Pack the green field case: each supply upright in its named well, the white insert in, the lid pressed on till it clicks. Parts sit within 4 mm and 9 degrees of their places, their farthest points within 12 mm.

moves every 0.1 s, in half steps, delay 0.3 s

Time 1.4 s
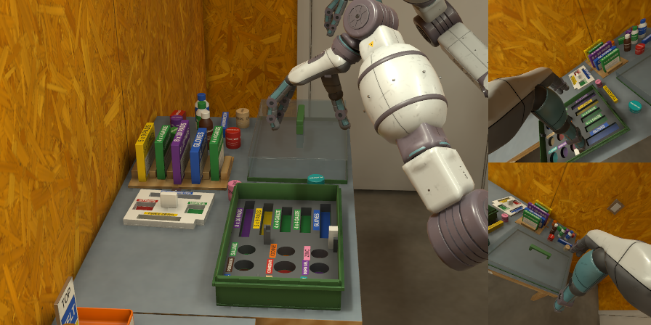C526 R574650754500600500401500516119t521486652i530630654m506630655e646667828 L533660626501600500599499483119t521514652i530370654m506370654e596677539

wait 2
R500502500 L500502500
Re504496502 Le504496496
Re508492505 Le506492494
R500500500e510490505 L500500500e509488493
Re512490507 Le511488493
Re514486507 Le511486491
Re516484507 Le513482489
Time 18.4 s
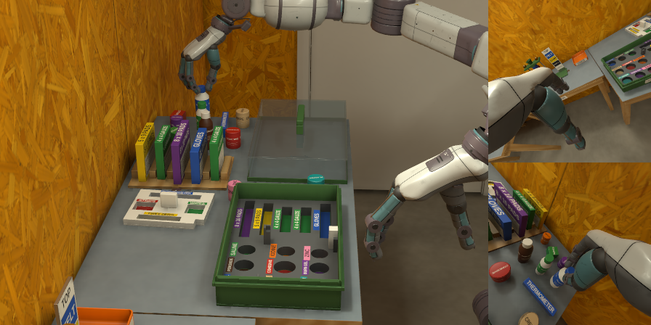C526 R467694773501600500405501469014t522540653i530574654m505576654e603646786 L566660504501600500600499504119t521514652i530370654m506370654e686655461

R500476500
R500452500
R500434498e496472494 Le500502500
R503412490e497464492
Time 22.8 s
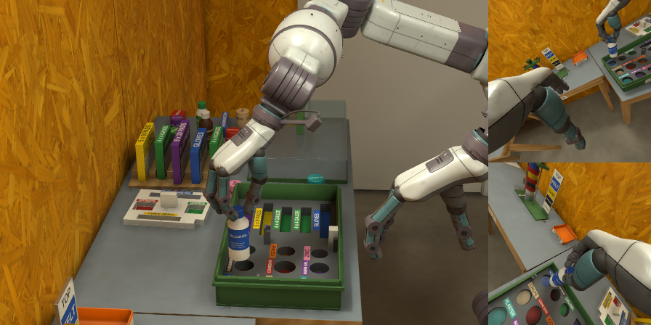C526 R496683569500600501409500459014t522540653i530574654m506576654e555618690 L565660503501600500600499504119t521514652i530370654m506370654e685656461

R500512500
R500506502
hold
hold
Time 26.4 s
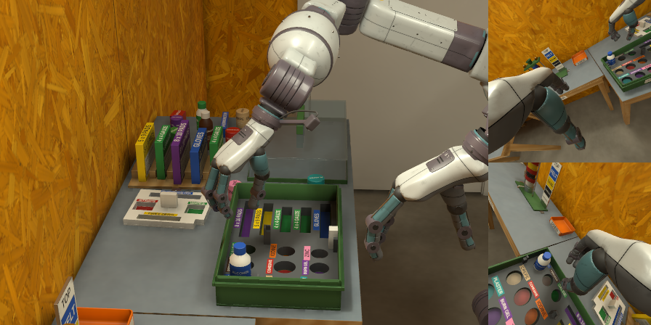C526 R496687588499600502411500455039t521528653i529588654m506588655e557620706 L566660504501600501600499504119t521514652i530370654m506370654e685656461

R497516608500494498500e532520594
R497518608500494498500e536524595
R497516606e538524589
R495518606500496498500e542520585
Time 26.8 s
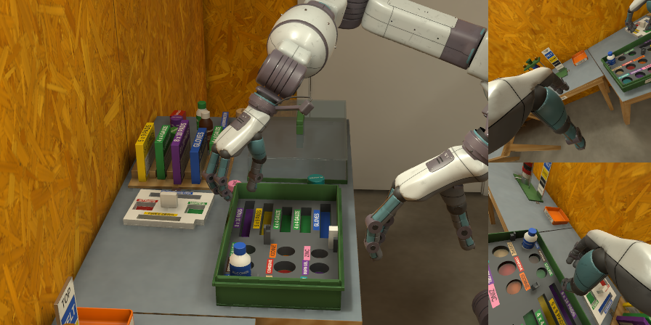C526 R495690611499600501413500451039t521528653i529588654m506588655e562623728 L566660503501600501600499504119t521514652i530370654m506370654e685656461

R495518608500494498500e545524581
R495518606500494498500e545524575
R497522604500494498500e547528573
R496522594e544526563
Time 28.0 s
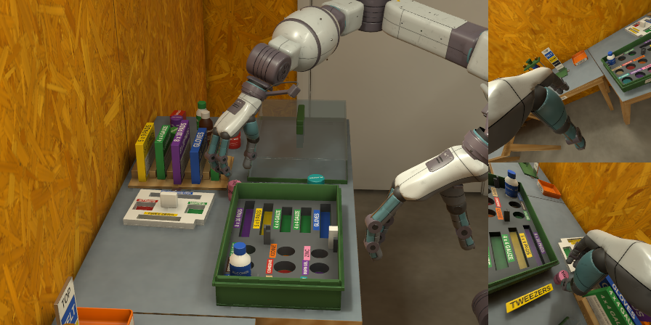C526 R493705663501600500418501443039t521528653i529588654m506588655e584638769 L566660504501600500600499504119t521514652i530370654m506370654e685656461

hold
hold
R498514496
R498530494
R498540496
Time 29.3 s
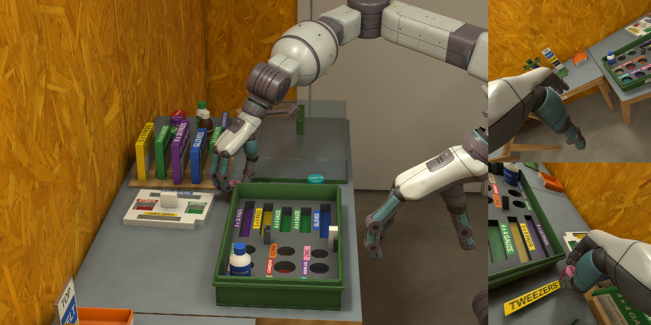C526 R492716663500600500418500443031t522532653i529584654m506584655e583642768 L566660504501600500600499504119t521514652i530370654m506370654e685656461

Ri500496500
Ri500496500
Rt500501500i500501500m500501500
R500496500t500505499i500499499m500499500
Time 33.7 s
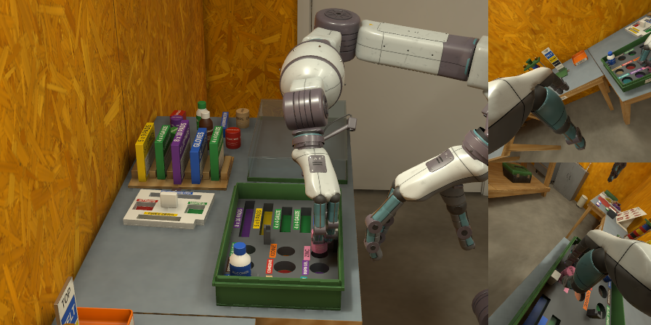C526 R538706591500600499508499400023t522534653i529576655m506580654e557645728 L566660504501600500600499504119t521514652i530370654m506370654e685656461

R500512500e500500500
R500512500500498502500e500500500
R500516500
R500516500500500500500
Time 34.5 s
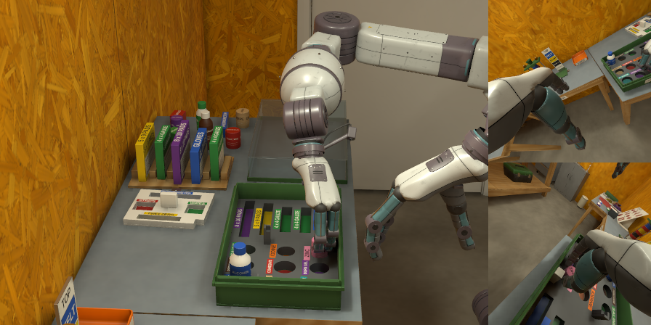C526 R538712591500600498509498400023t521534653i529576654m506580654e557648728 L566660504501600500600499504119t521514652i530370654m506370654e685656461

Rt500499500i500501500m500501500
Ri500501500m500501500
Rt500497500i500503500m500503500
Rt500494500i500510500m500507500
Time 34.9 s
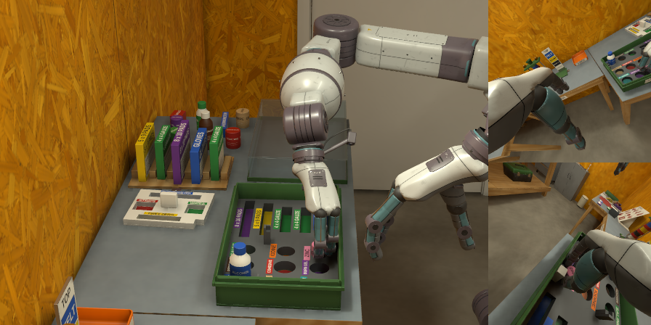C526 R538714591499600498509498400026t521532653i530577655m505581655e556649728 L566660504501600500600499504119t521514652i530370654m506370654e685656461

Rt500495500m500505500
Rt500498500i500506500
R500498500t500501500
R500488502
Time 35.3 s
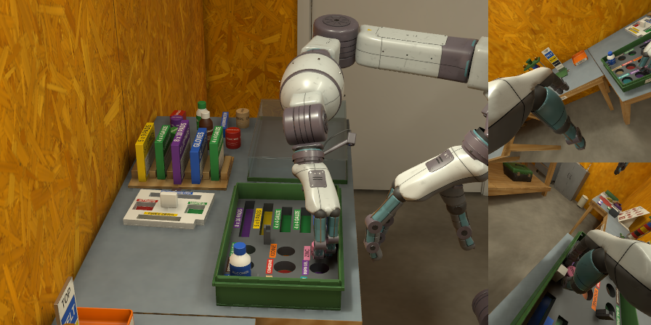C526 R538715591500600498509498400032t521530653i530581655m505584655e556649728 L566660504501600500600499504119t521514652i530370654m506370654e685656461

R498476504
R495456510500502500500
R489440521500504500500t500499500i500501500m500501500e511468519
R477432545500510500500t500497500i500503500m500503500e521458540
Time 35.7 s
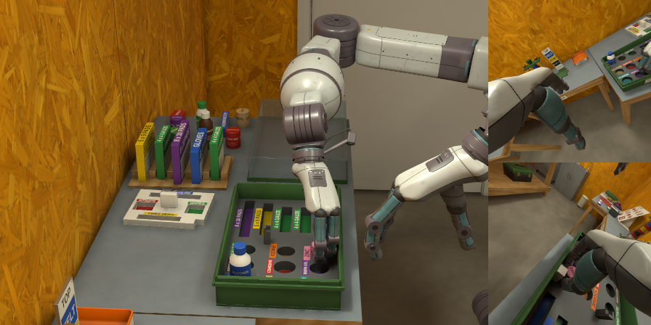C526 R538714591500600498509498400039t521528653i530587655m505587655e556649728 L566660504501600500600499504119t521514652i530370654m506370654e685656461

R467436568500514500500e530468558
R458448585500516500500e536478567
R454464593500518498500e538486567
R451476597502520498500
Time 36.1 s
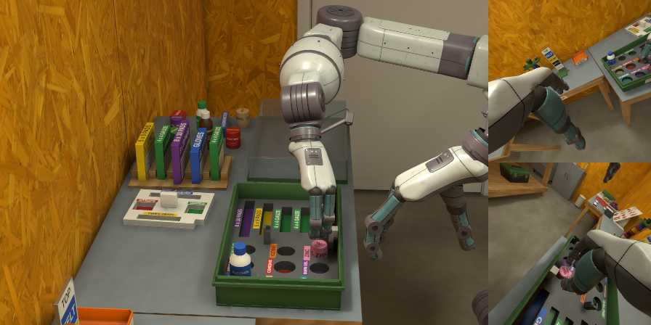C526 R535702596499600498505498400040t521528653i530588655m505588655e559643733 L566660503501600501600499504119t521514652i530370654m506370654e685656461

R451486597502520500500
R451488597500518500500e542502563
R451490599500518500500e540498555
R451490599502520500500e542500555
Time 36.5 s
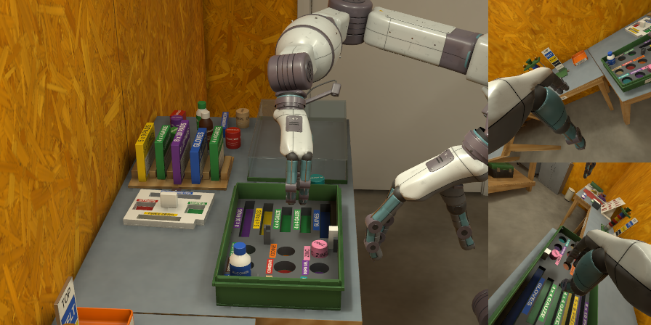C526 R526694615500600498491498400044t521526653i530590655m505590655e567640748 L566660504501600500600499504119t521514652i530370654m506370654e685656461

R451492597502520500500e541502551
R451494597502520500500e539504545
R451494597502520500500e537502541
R451494599500520500500e534500536
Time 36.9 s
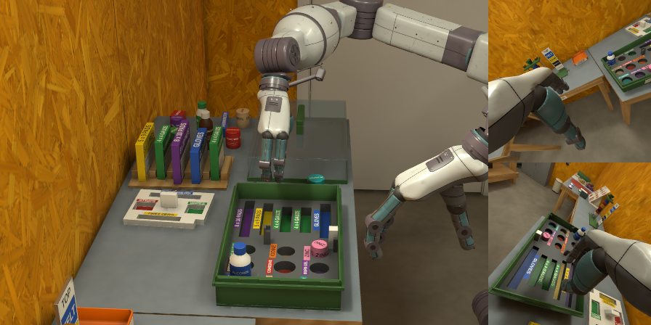C526 R515691636499600498477498403044t521526653i530590655m505590655e576641761 L566660504501600501600499504119t521514652i530370654m506370654e685656461

R451496599500520500500
R451496599502520500500
R451494597502518500500e526502526
R451496597502518500500e525500522
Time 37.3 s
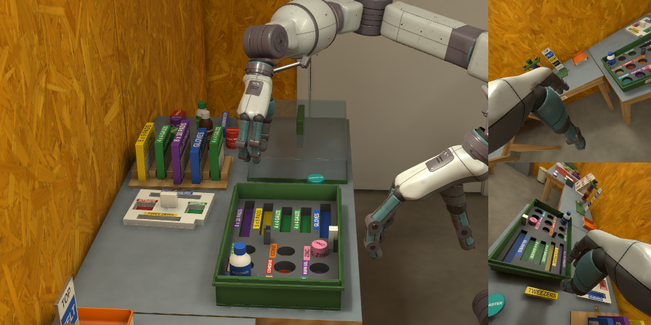C526 R504690657499600498463498407044t521526653i530590655m505590655e585641770 L566660504501600500600499504119t521514652i530370654m506370654e685656461

R451494597502520500500e523502520
R451496599502520500500e521504517
R451496599500520500500e517502515
R451498599500520500500e513502511
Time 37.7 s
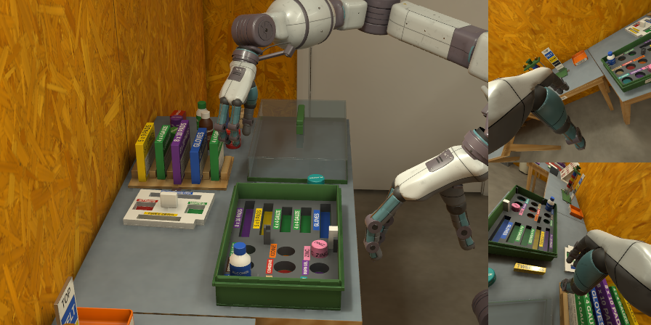C526 R495689676499600499452499412044t521526653i530590655m505590655e591643776 L565660504501600500600499504119t521514652i530370654m506370654e685656461

R451498597502520500500e510502507
R451500597502520500500e506502504
R451500599502520500500e502502502
R451500599502520500500e500500500
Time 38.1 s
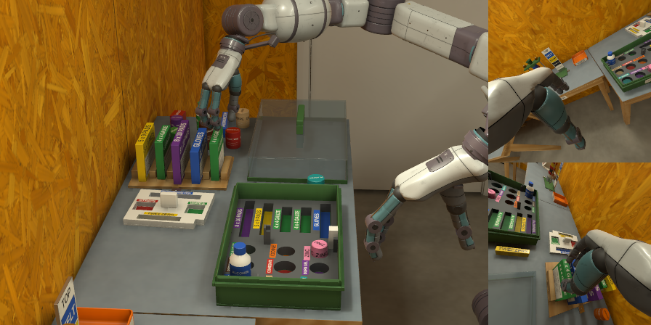C526 R483688700500600499438499422044t521526653i530590655m505590655e594643779 L566660504501600500600499504119t521514652i530370654m506370654e685656461

R451500599502520502500e496498498
R451500599502520502500
R451500599502520500500
R449504597502520500500
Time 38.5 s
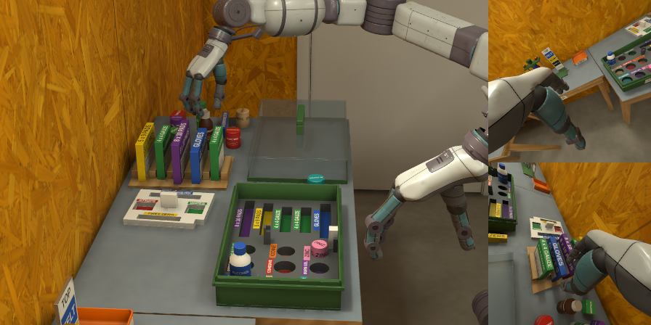C526 R472688721501600499427500432044t521526653i530590655m505590655e595644780 L566660504501600500600499504119t521514652i530370654m506370654e685656461

R449508595502520502500e477500482
R451520595502520500500e472502476
R454528591502518500500e470510474 Le498500498
R461544578502514502500e470516476
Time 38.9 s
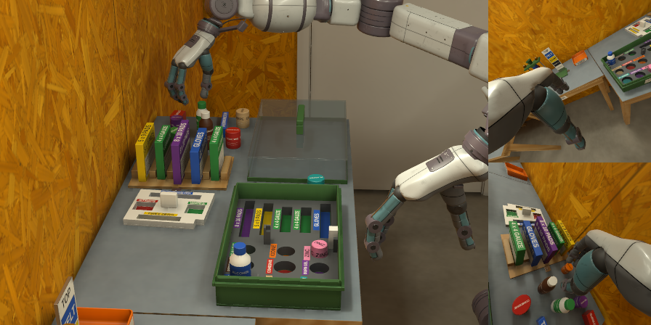C526 R462688742501600499418500443044t521526653i530590655m505590655e592645777 L566660504501600500600499504119t521514652i530370654m506370654e685656461

R470558560504512500500
R477552537504508502500
R489546517502504502500
R498536506
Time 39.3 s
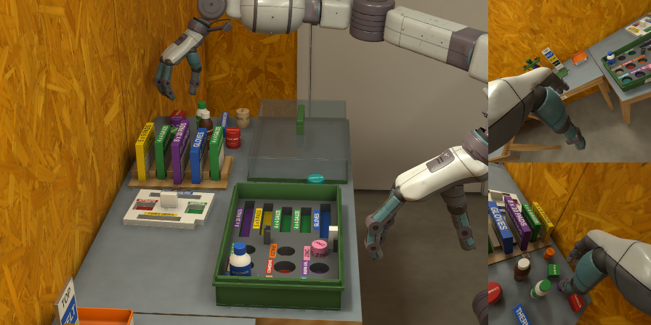C526 R452695762501600498411500454044t521526653i530590655m505590655e585647772 L566660504501600500600499504119t521514652i530370654m506370654e685656461

R498524500
R500514500
R500506500
R500502500
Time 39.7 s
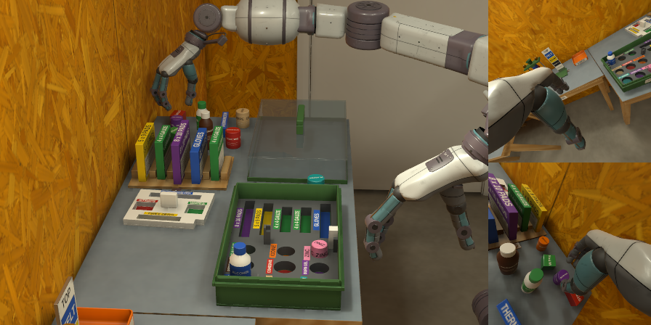C526 R449704767500600499409500458044t521526653i530590655m505590655e583652770 L566660504501600500600499504119t521514652i530370654m506370654e685656461

hold
hold
R498512498
R496526498502502500500
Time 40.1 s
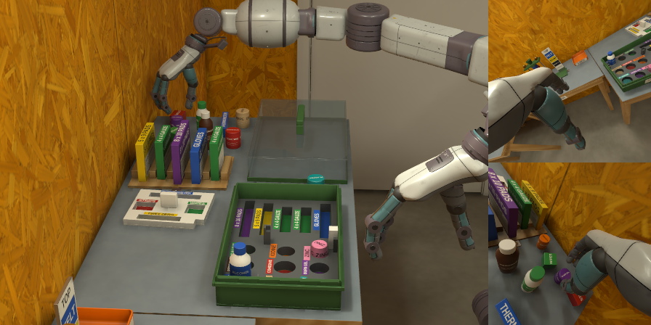C526 R449706767500600500409500458044t521526653i530590655m505590655e583653770 L566660504501600500600499504119t521514652i530370654m506370654e685656461

R496536498
R498536500t500503500i500498500m500498500
R500530500t500507500i500495500m500495500
R500518500i500495500m500495500
R500510500t500506500i500495500m500495500
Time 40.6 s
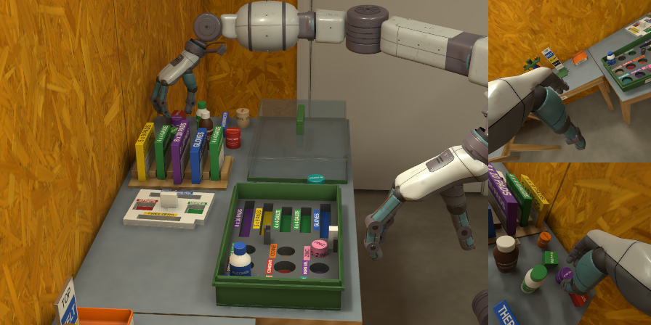C526 R448710767500600500409500458044t521526653i530590655m505590655e583655770 L566660504501600500600499504119t521514652i530370654m506370654e685656461

Rt500505500i500495500m500495500
Rt500501500i500495500m500498500
Ri500499500
Rt500506498i500497499m501498499
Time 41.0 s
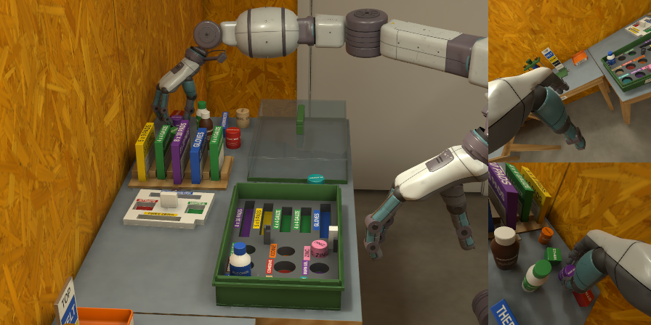C526 R448716767500600500409500459032t521532654i530585655m505585655e583657770 L566660504501600500600499504119t521514652i530370654m506370654e685656461

Rt501511497i500495498m501497498
Rt501513497i500493498m500496498
hold
R500496500t500508498i500496499m500497499
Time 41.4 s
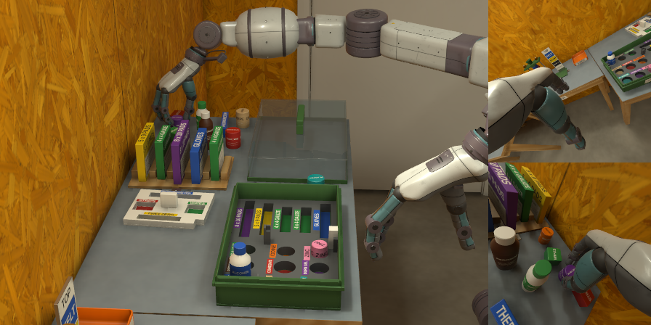C526 R448716767500600500409500459031t521532654i530583655m505584655e583657770 L566660504501600500600499504119t521514652i530370654m506370654e685656461

R500490500
R500480500
R500474500i500495499e500482500
R500476500
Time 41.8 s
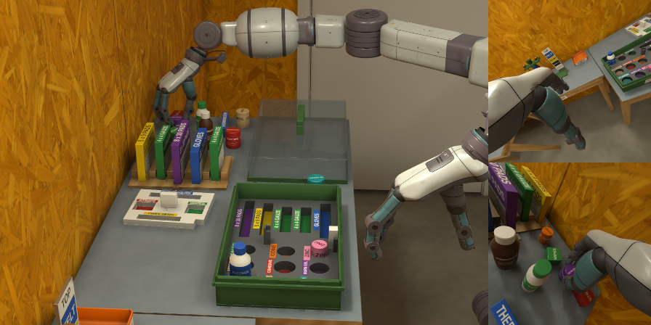C526 R448716767500600500409500459029t522534653i530582654m505584654e583657770 L566660504501600500600499504119t521514652i530370654m506370654e685656461

R500482500
R500492500
hold
hold
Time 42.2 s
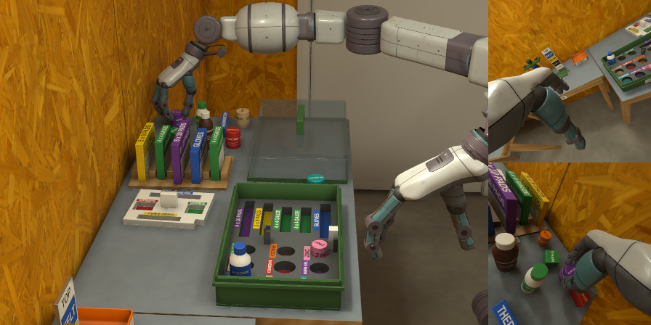C526 R448711767500600500409500459029t521534653i530582654m506584654e583654770 L566660504501600500600499504119t521514652i530370654m506370654e685656461

R500488500
R500474500
R500454498
R502438494
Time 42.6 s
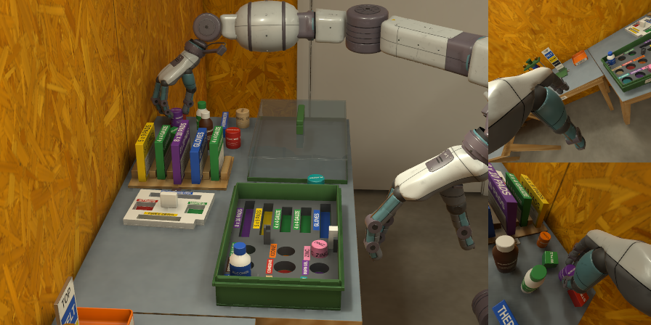C526 R448710767500600500409500459029t521534653i530582654m506584654e583654770 L565660504501600500600499504119t521514652i530370654m506370654e685656461

R512420477500498500500e508460507
R521410457500496500500e517452513
R530418436500494500500e527460520 Le502502500
R538438418500492500500t502508498m500496499e528472524
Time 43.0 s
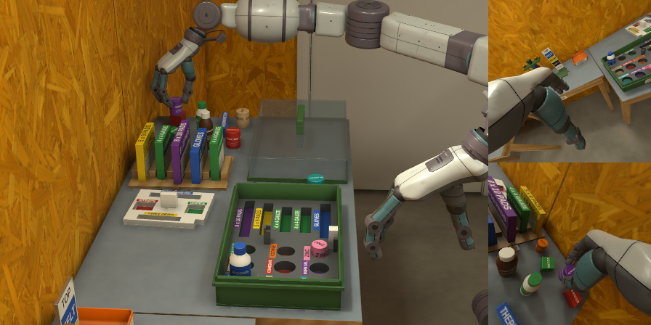C526 R449699766500600500409500458029t521534653i530582654m506584654e583651770 L565660504501600500600499504119t521514652i530370654m506370654e685656461

R540460409500492498500t502510498i500494499e531482522
R541464403498492498500t502511498e529476518
R545478401498492498500i499493498m500496499
R547480397498492500500
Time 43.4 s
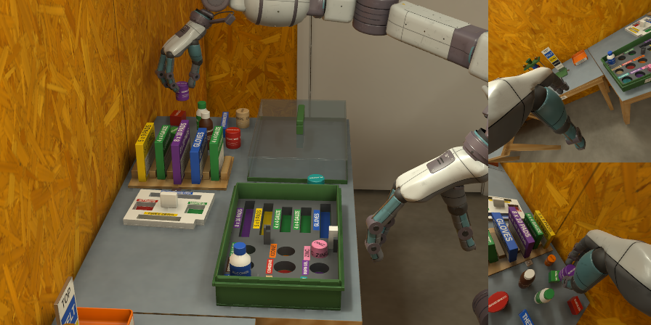C526 R456683751500600501411500454029t522534653i530582654m506584654e589642774 L566660503501600500600499504119t521514652i530370654m506370654e685656461

R547488397498492498500m500495499
R545490399498492498500e510490505
R545492397498492498500e504486500
R547492397498492500500e500486498
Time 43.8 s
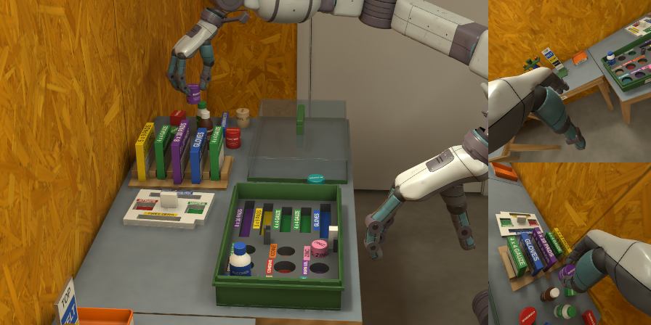C526 R466679730500600501414500449028t522534653i529582654m505584654e594639778 L566660504501600500600499504119t521514652i530370654m506370654e685656461

R547492397498490500500e498488496
R547494399498490498500e493490491
R545498397498492498500t500512497e489486487
R545500399498492500500
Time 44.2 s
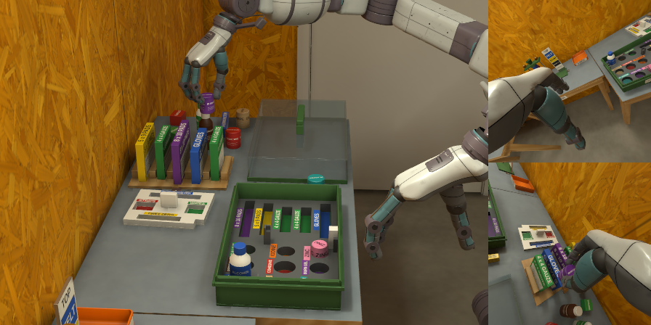C526 R476677708500600501417501444028t522534653i529582654m505583655e595636778 L565660504501600500600499504119t521514652i530370654m506370654e685656461

R545500399500492500500
R547502397500492498500e479486479
R547504397498492498500e478486476
R545506397498492500500e476488474
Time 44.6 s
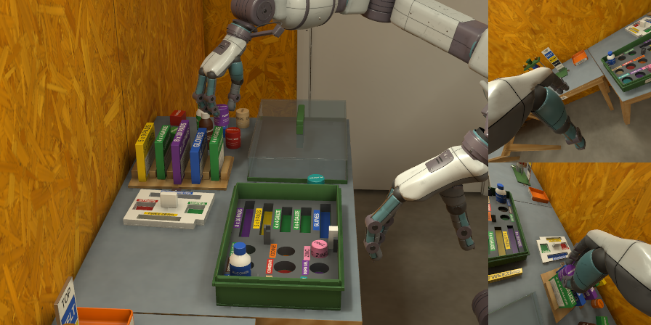C526 R485676689500600501420501440028t522534653i529582654m505583655e593634776 L565660504501600500600499504119t521514652i530370654m506370654e685656461

R545508399500492500500e472488470
R545510399500490498500e470484466
R547512399498490498500e469484462
R547514399498492500500t500509498i500494499m501497499e467486458
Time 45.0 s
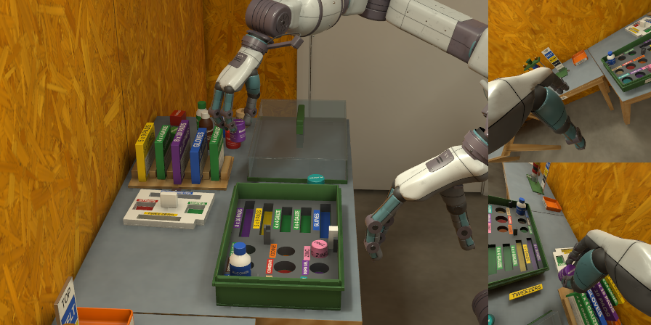C526 R496678664501600501424501435028t522534653i529582654m505583655e588631771 L566660504501600500600499504119t521514652i530370654m506370654e685656461

R545514399500492500500t499507498i500495499e465488456
R545516399500492500500t499509498e461490449
R545518399498492500500t500510498i500494499m500496499e462486443
R547520401498492500500t500508499i500496499m500497499e462490441
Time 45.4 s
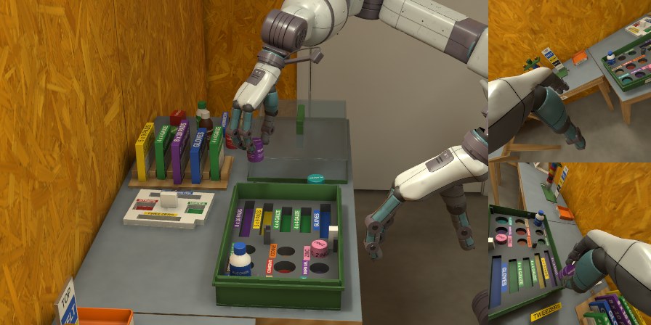C526 R506680642501600501429501430029t522534653i529582654m506584655e581627762 L566660504501600500600499504119t521514652i530370654m506370654e685656461

R545522401500492500500i500495499m500496499e460490435
R545524401500492500500e460494433
R545524401498492500500i500496499e463494431
R545526403498492500500e463500427
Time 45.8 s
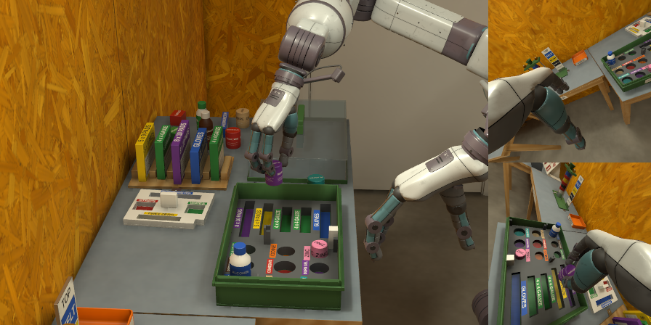C526 R516684620501600501433501426029t521533653i530582655m506584655e573625750 L566660504501600500600499504119t521514652i530370654m506370654e685656461

R545530403500492500500e463500421
R545536405500492500500e465502419
R538538412500494500500e469508426
R533538426498494500500t501509498e474514436
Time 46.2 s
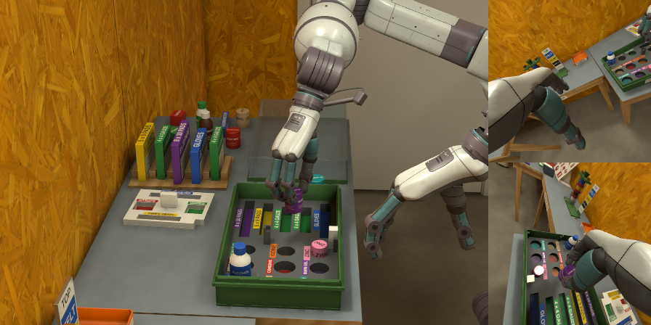C526 R526690599501600501437501422029t521533654i530582655m506584655e565623735 L566660504501600500600499504119t521514652i530370654m506370654e685656461

R526540444t501510497i500495498e479518448
R519540461498496500500t501511497i500494498m500496498e485518461
R512536477t501510498
R507530490t501508498i500496499
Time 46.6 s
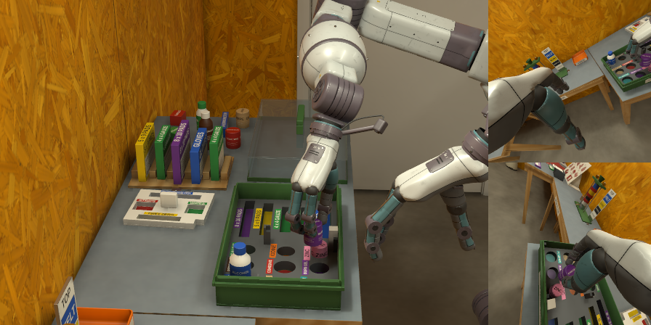C526 R534698581502600501441502419029t521533653i530582655m506584655e558625718 L566660503501600500600499504119t521514652i530370654m506370654e685656461

R502520496
R502512500m500497499
R500506500
hold
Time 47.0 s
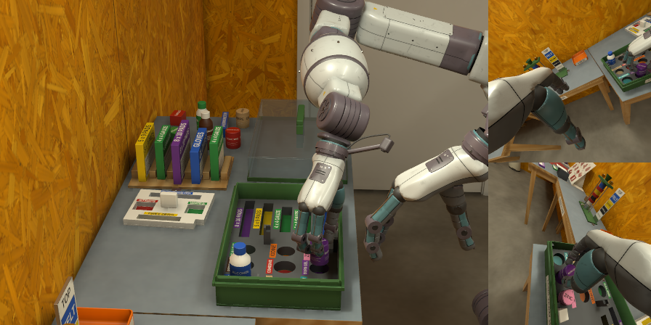C526 R536705577502600501442501419029t522534653i530582654m506584654e555628713 L565660504501600500600499504119t521514652i530370654m506370654e685656461

hold
hold
R500506500
R500512500
R500514500
